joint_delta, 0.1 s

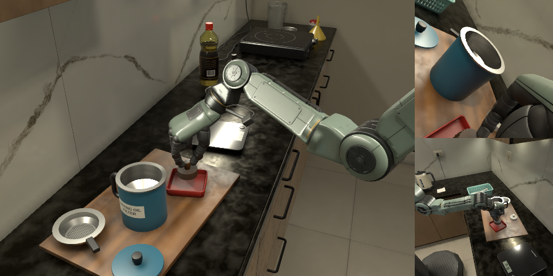R joints 47 24 80 32 -79 -66, 580 -372 95, 9 -14 -99, 95 30 4, 3, tips 20 40 148, 22 72 150, 8 54 76, -14 51 68. Torso joints 772. Camera 546 482 680, -2 -86 -52, -100 2 0

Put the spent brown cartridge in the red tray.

R499497469504530482497t502512496i502489496m500500500r500500500
